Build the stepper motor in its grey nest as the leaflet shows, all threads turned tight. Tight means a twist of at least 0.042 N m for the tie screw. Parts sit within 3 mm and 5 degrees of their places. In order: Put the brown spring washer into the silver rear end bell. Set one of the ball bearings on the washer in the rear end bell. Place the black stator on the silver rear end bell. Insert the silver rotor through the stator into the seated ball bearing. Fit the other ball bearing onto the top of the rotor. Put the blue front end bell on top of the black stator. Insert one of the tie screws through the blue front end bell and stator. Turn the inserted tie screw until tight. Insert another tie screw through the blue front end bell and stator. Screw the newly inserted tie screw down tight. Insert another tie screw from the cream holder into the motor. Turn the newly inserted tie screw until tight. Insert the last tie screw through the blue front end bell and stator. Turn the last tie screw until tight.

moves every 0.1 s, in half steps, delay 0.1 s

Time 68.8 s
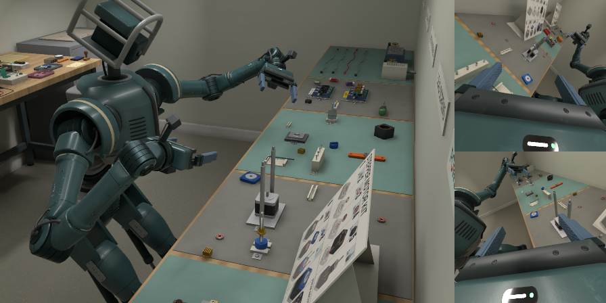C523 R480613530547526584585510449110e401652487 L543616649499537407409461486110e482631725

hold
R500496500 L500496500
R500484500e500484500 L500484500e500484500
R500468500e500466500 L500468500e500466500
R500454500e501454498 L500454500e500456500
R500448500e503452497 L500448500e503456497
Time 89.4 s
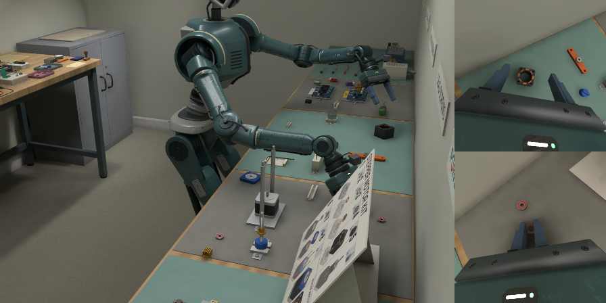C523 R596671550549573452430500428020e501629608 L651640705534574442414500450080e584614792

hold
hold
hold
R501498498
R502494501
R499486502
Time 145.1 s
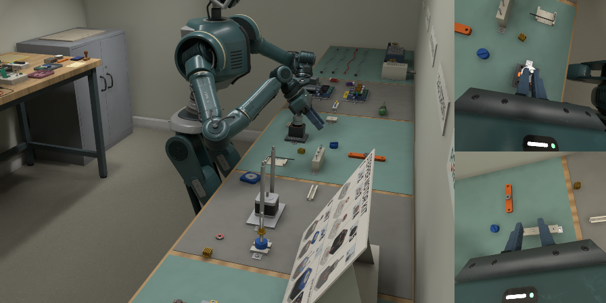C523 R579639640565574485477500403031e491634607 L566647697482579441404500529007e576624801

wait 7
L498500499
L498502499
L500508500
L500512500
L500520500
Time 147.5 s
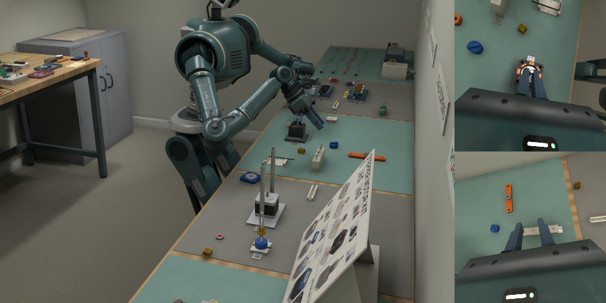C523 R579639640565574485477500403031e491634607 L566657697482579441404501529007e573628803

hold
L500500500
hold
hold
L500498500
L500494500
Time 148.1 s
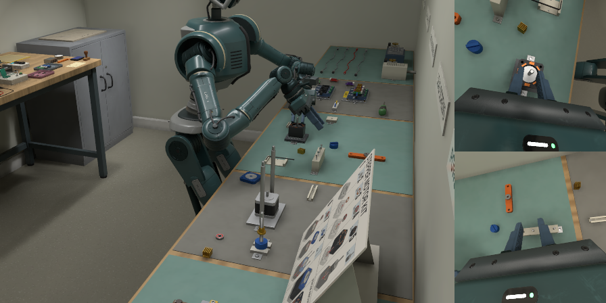C523 R579639640565574485477500403031e491634607 L566657697482579441404500529026e573628803

L500484500
L500472500
L500464500
L500460500
L498466499
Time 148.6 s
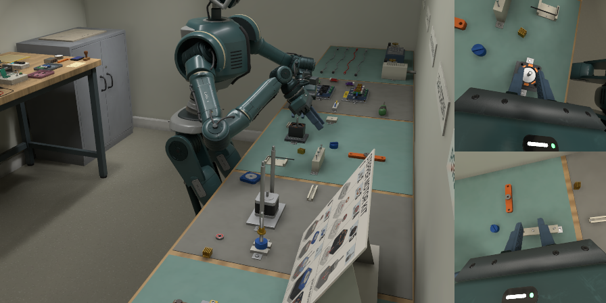C523 R579639640565574485477500403031e491634607 L566651697482579441404500529026e575626802

L500478500
L500490500
hold
hold
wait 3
R497498488500502500511 L500492500
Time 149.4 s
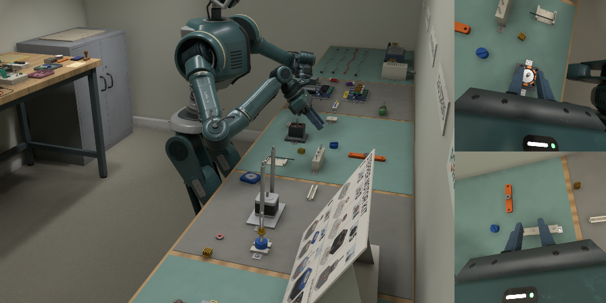C523 R579639640565574485477500403031e491634607 L566647697482579441404500529026e576624801

R491494474500504500500 L500486500
R487488455498506499500 L504478500500496500500
R481482439498508499500 L511474500500492500500
R474478419500510500500 L519472502498486499500
R470474404500512500500 L526474505498478499500
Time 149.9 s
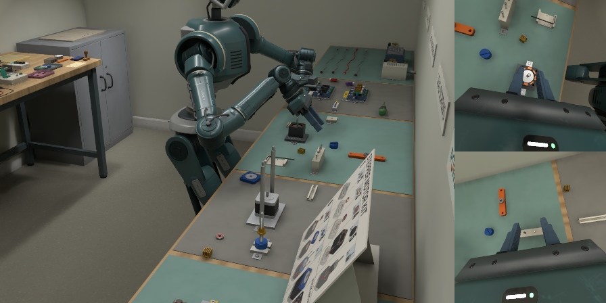C523 R576637631565574481472500404042e485630604 L567643697484579441404500526026e577623801

R469474397500514500500 L534480506498472499500
R465472395500514500500 L542486509498468499500
R462474396500514500500 L545492511498464499500
R462474396500514500500 L546496515498464499500
R460478396500514500500 L547496518498464499500
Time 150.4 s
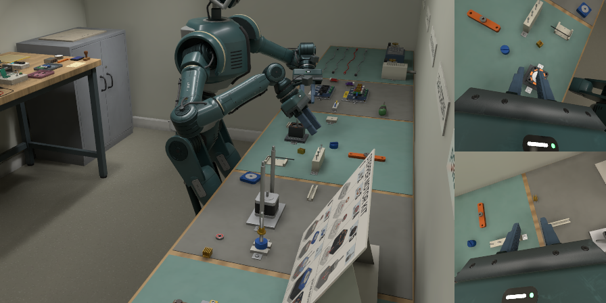C523 R568630604562574474461500408042e468617596 L576638699500578438400501501026e577621804

R460478396498514499500 L546496520498464499500
R458478397498514499500 L544498524498464499500
R455480398500514500500 L545500526499464497500
R452482399500514500500 L544500530499464497500
R452484399500514500500 L543498532498464499500
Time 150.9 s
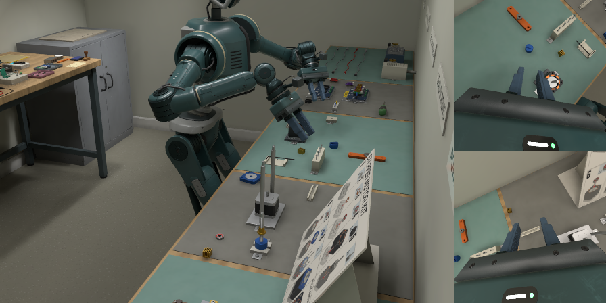C523 R557624577558574467450500413042e454606596 L588637705521577440405501468026e575620809

R451486398500514500500 L541500535498464499500e492492523
R450488400500514500500 L542502538498464499500
R447488401499514502500 L540502539498464499500
R447488401499514502500 L536502542498464499500
R446490403498514499500 L535504544498464499500
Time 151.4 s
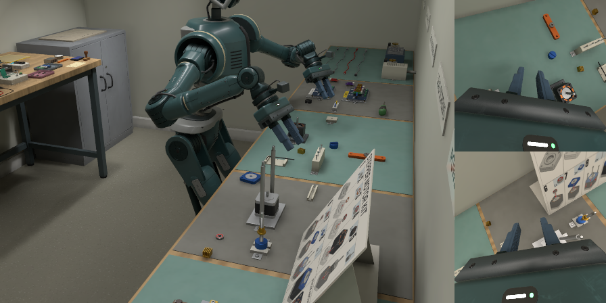C523 R545620550554574460440500420042e452611597 L600638714541576449421501439026e573619814

R446490404498514499500 L534504547498464499500
R445492406500514500500 L531504548498464499500
R446490409500514500500 L529504548500466500500
R452492420500512500500 L525504543500470500500
R459494434498510499500 L519504537498474499500
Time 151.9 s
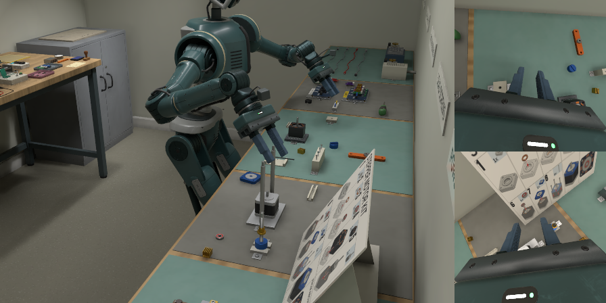C523 R531618524549574454431501428042e452607596 L608638727555575463444500417026e570619818

R471496452497508501500 L512504527498482499500
R480498470 L508502517501488498500
R491496485500502500500 L503502508
R498500495
L500500500
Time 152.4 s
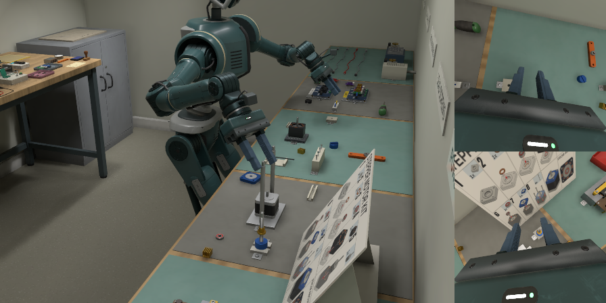C523 R523617513546574451427500432042e453601595 L611639733561574472458500409026e568619820

hold
B499500500
R500500500 L500500500 B491500500
B477500501
B461500501
B449500501
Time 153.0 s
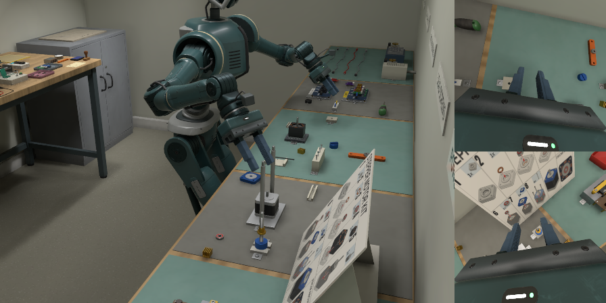C523 R521617514546574451427500432042e449601596 L608640734561574472458500409026e564619822

B445499501
B449499502
B459499502
B473500501
B489500500
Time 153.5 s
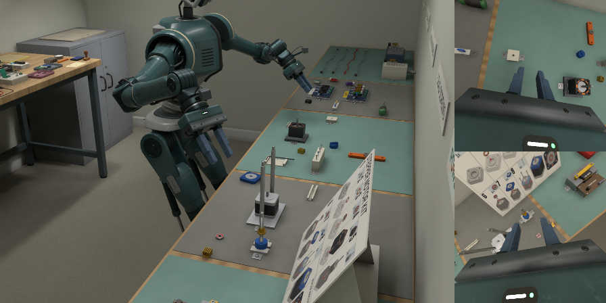C523 R496617522546574451427500432042e426601604 L582639744561574472458501409026e539619830

hold
hold
hold
hold
hold
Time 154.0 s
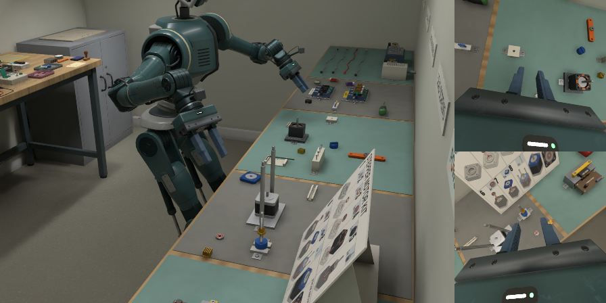C523 R494617523546574451427500432042e423601605 L580639744561574472458501409026e537619831

hold
R500512500
R500524500
R500544500
R498560499
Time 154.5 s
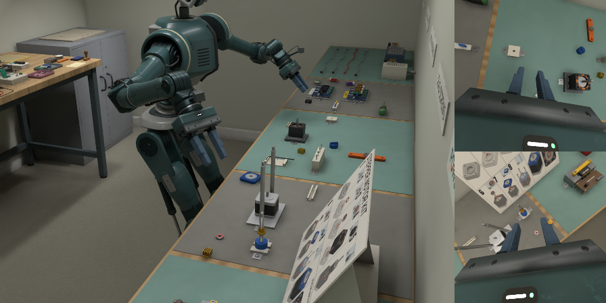C523 R494619523546574451427500432042e423603605 L580639744561574472458500409026e537619831

R497580501
R497592501
R500600500
R500598500
R499592502
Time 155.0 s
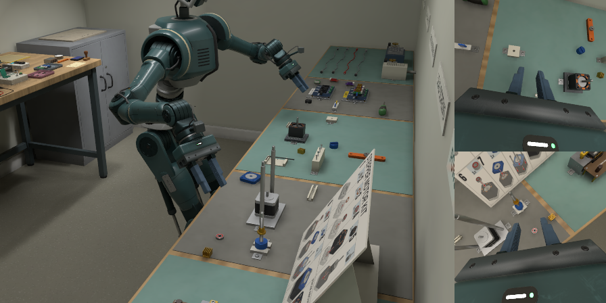C523 R494640523546574451427500431042e422613608 L580639744561574472458500409026e537619831

R497582501
R498564499
R500548500
R502530501
R500516500
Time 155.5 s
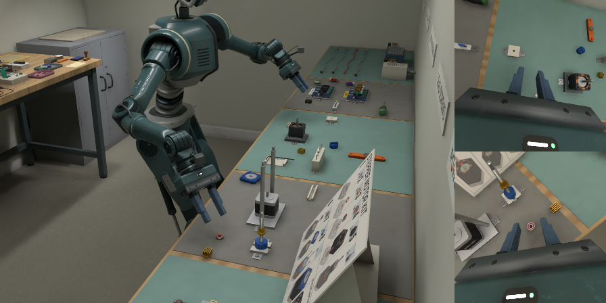C523 R494659523546574451427500431042e424621611 L580639744561574472458501409026e537619831

R500506500
hold
hold
hold
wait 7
R503506497500502500496
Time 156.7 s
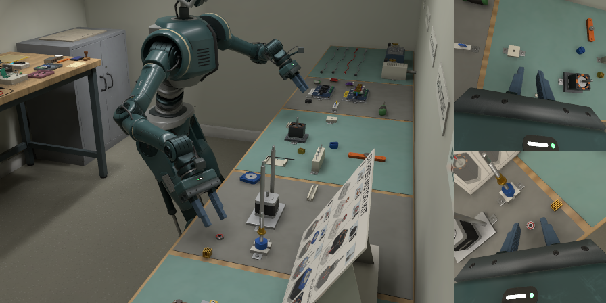C523 R494662523546574451427500431042e424622611 L580639744561574472458500409026e537619831

R507514494
R512524492
R514530493
R511532494
R509528495
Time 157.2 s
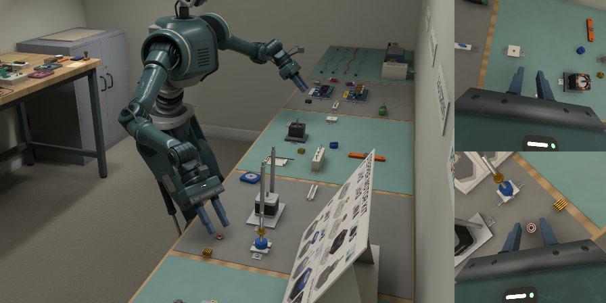C523 R496667522546574450427500432038e428623611 L580639744561574472458501409026e537619831

R503520497
R503510499
R500504500
hold
hold
hold
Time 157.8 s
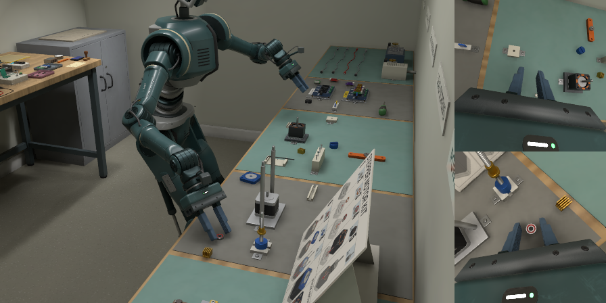C523 R497670521546574450427500432038e430625611 L580639744561574472458500409026e537619831

R500500500499500502474
hold
R500500500500500500500
hold
R500500500
hold
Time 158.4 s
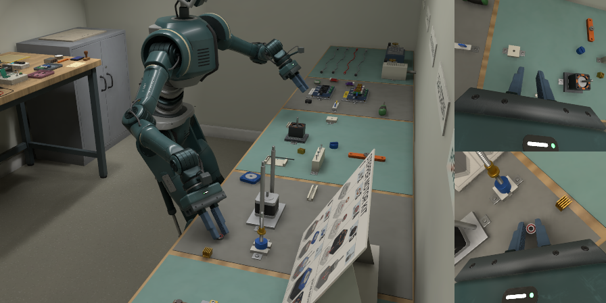C523 R497671521546574450427500432020e430625611 L580639744561574472458500409026e537619831

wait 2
R501494503
R502486505
R505480518500496500500e485500504
R511476531500494500500
R517472551500494500500
R522470569500492500500
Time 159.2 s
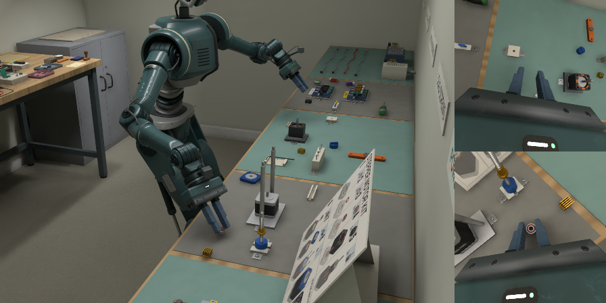C523 R498667525547574451428500430020e427625612 L580639744561574472458500409026e537619831

R530474587500488500500
R534478598500486500500e464514522
R535480600500486500500
R534480602500484500500
R533480604500484500500
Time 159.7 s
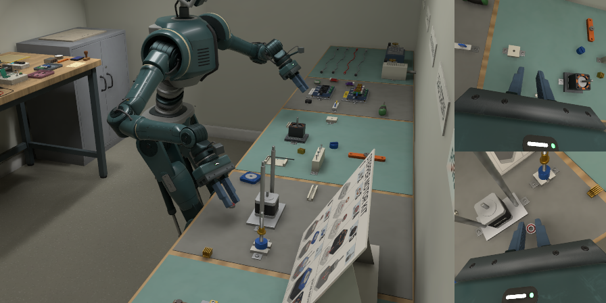C523 R506660548552573456436499424020e417626617 L580639744561574472458501409026e537619831

R533480604502484501500
R533480604502484501500
R533482604500484500500
R533482604500484500500
R533480604501484498500
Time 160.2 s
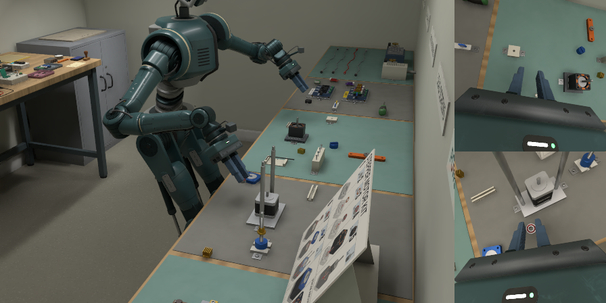C523 R514655576557574464447499415020e413629620 L580639744561574472458501409026e537619831

R535480605501484498500
R537480606500482500500
R542480603502482501500
R546482599502482501500
R552482597500482500500
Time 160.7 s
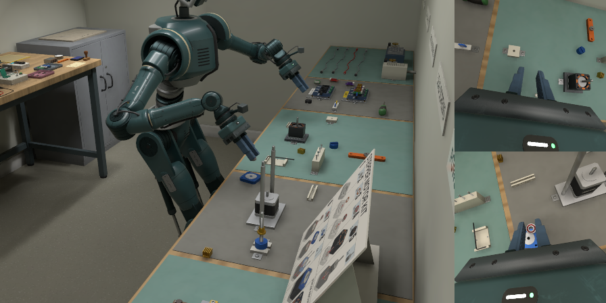C523 R523650604562574473461500408020e416630619 L580639744561574472458501409026e537619831

R557482595500480500500
R560482594501480498500
R561484594501480498500
R559486595502480501500
R555486598502482501500
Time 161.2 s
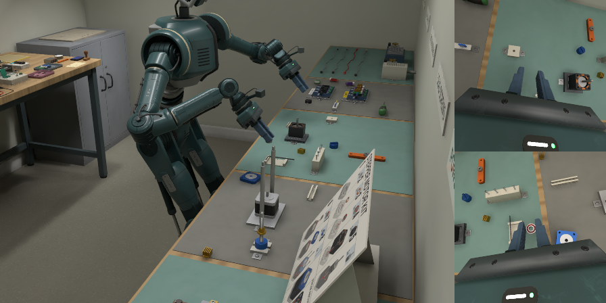C523 R537645629566573484477499403020e435633616 L580639744561574472458501409026e537619831

R548486601500482500500e591538531
R542486603501482498500
R537488606501482498500
R534490607500482500500
R534490608502482501500
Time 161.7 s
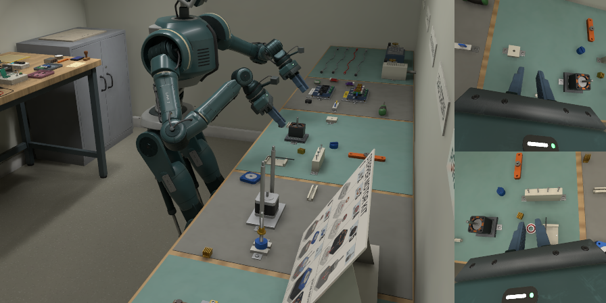C523 R549642656568573495493500400020e459641624 L580639744561574472458501409026e537619831

R534490607502484501500
R535490605500484500500e578492536
R538494599500484500500e573486534
R537500586500486500500e560486533
R532506573503488499500e548482521
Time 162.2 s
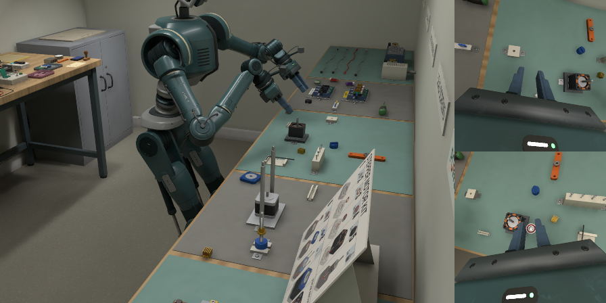C523 R558639684568574505508499400020e480641635 L580639744561574472458501409026e537619831

R525510552501490498500e530486511
R516514533
R508514517500496500500
R502512505
hold
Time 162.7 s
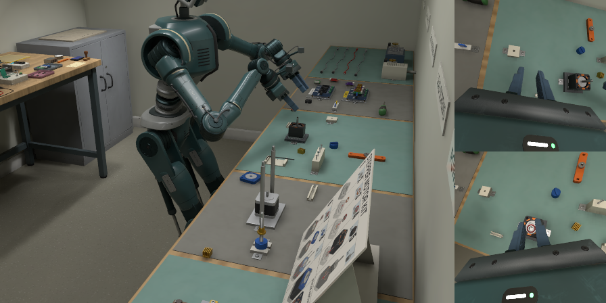C523 R564642696567573510515499401020e487640640 L580639744561574472458500409026e537619831

R501502498
hold
hold
R500500500
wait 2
R506504502
R513510506
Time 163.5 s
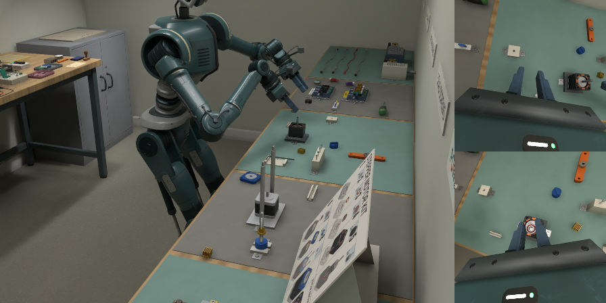C523 R564643696567573510515500401020e487640639 L580639744561574472458501409026e537619831

R518516508
R518520508
R513518506
R507512503
hold
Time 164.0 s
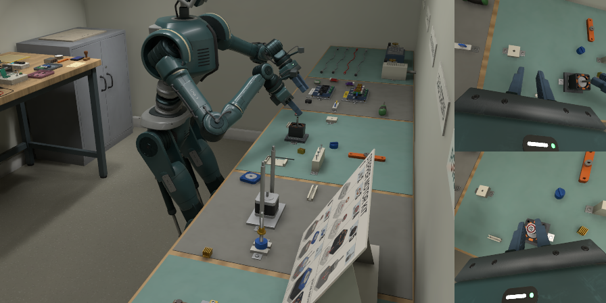C523 R568647698567573510515499401020e488641641 L580639744561574472458501409026e537619831

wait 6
R501500498
hold
R501502498
R501504498
R501508498
R500512500
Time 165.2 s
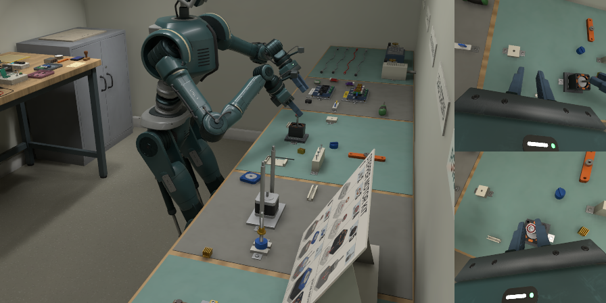C523 R568648698567573510515500401020e487641641 L580639744561574472458500409026e537619831

R498516499
R498520499
R500526500
R500530500
R500528500
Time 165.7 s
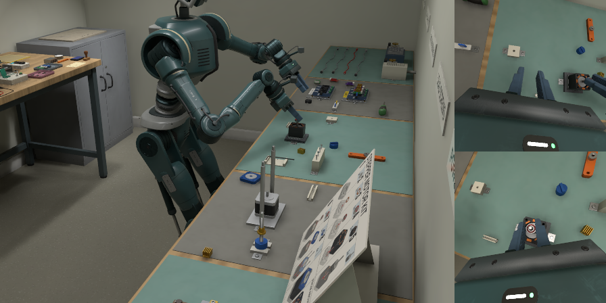C523 R568654698567573510515500401020e485642641 L580639744561574472458500409026e537619831

R500522500
R500516500
R500510500
hold
hold
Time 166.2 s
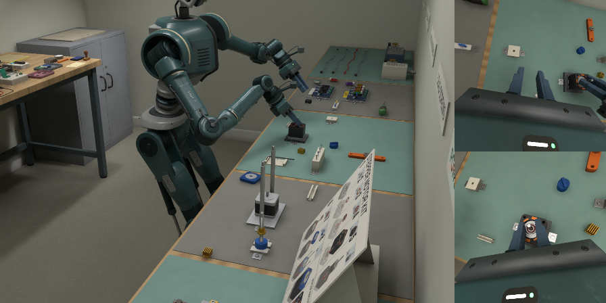C523 R568658698567573510515500401020e483644641 L580639744561574472458501409026e537619831

R500502500500500500510
hold
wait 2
R500500500
R500496500
R500484500
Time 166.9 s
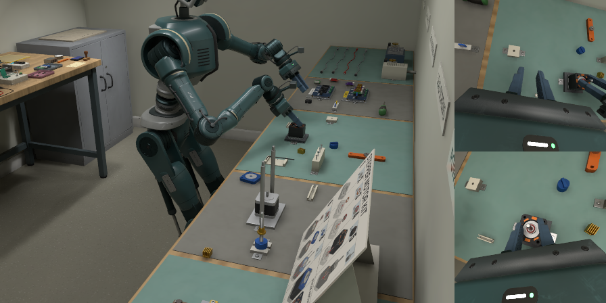C523 R568658698567573510515500401030e483644641 L580639744561574472458501409026e537619831

R500468500
R500458500
R501454503
R501460503
R500476500
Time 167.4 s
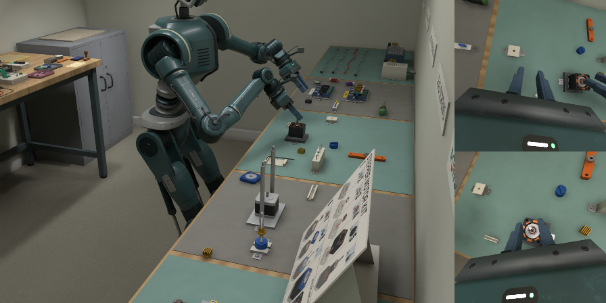C523 R568650698567573510515500401030e486641641 L580639744561574472458501409026e537619831

R501488498
hold
R500500500
hold
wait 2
R496498489502504501540
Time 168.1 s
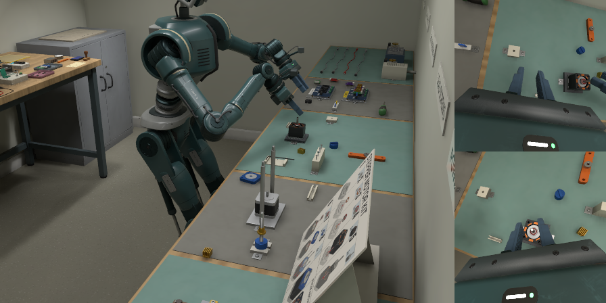C523 R568646698567573510515499401030e488640641 L580639744561574472458500409026e537619831

R490494474501506503540
R482490455499510502540
R474486439499512502538
R467484420501516503500
R461484404501520503500
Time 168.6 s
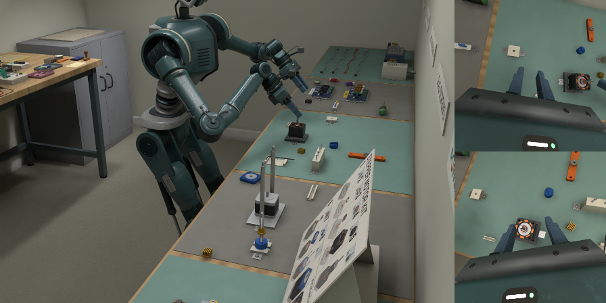C523 R565644689567574506509500400063e484639637 L580639744561574472458500409026e537619831

R455486398499522502500
R451488396499522502500
R451492396501524503500
R451496396501524503500
R451502396499522502500
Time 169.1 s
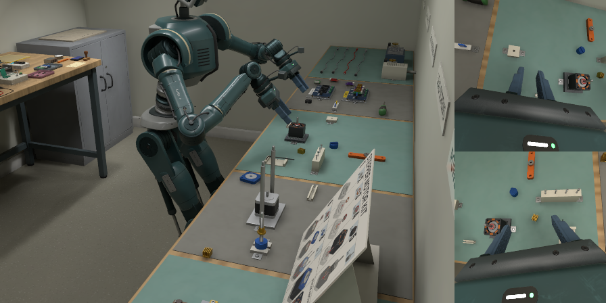C523 R553641663565575494489501401083e469636622 L580639744561574472458500409026e537619831

R451508396499522502500
R451516398500522504500
R448520399500522504500
R444524404499522502500
R438528407499522502500
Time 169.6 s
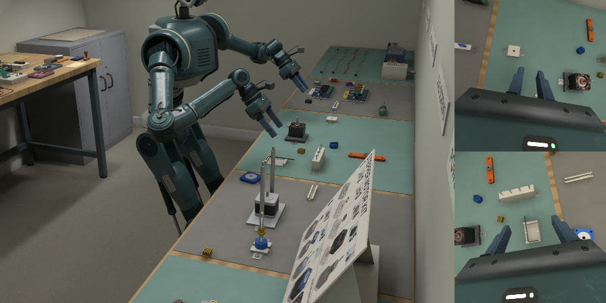C523 R541644636561577481469501405083e446628612 L580639744561574472458500409026e537619831

R433532412499522502500
R435534419499522502500
R443534436499518502500
R454534451499514502500e456438496
R462534462499510502500e466486509
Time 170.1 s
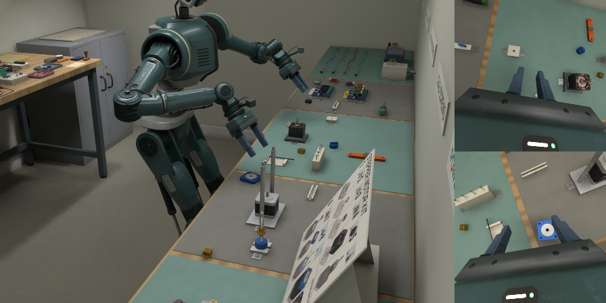C523 R524652614555578470452501412083e423607606 L580639744561574472458500409026e537619831

R467534470501508503500e469520517
R476528479501506503500e478524515
R489520491499504502500e493510506
R498512499
hold
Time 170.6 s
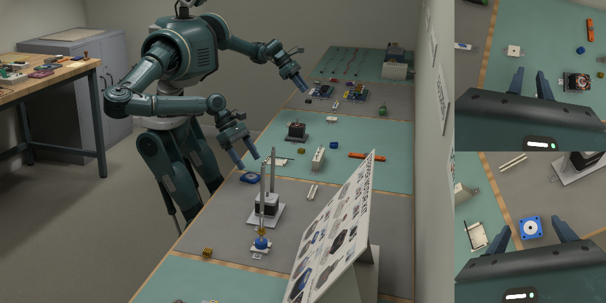C523 R518659607552579467446500416083e416608609 L580639744561574472458501409026e537619831

hold
hold
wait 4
R503508499500500500492
R504516500
R508530501501500498500
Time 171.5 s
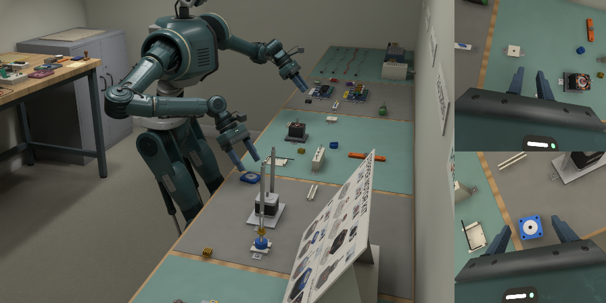C523 R518661607552579467446500416083e417608608 L580639744561574472458500409026e537619831

R511538500
R508540501
R504536502
R502526501
R502514501
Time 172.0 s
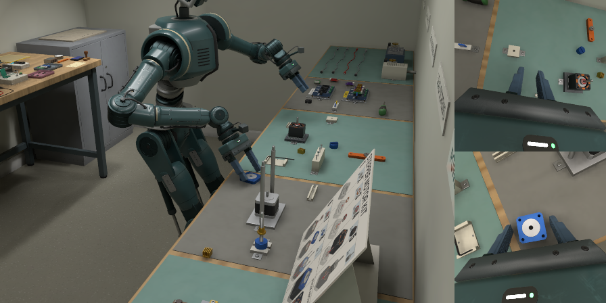C523 R520670608553578467446500416075e418616611 L580639744561574472458501409026e537619831

hold
R500502500
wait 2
R500500500502500501469
hold
R500498500
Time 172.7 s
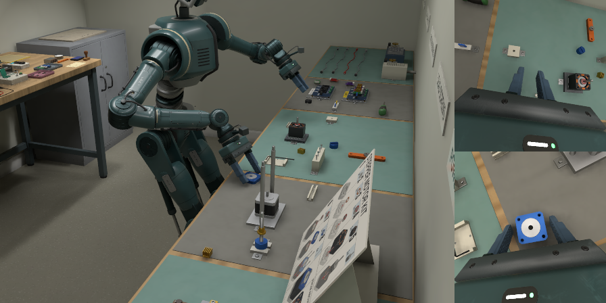C523 R520671608552579467446501416071e418617611 L580639744561574472458500409026e537619831

hold
hold
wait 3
R502494501
R503486503500498500500
R511478509500492500500
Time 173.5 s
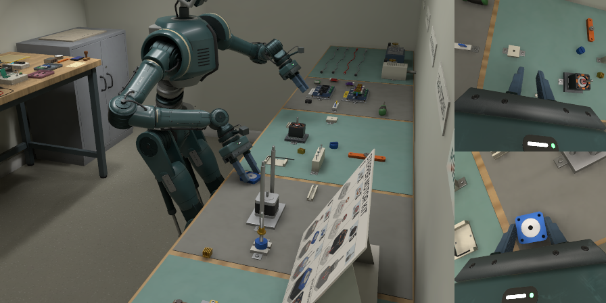C523 R520671608552579468446501416057e418617611 L580639744561574472458501409026e537619831

R521474518500486500500
R532470527500480500500
R542466538500474500500
R551468548501468498500
R556472557501464498500
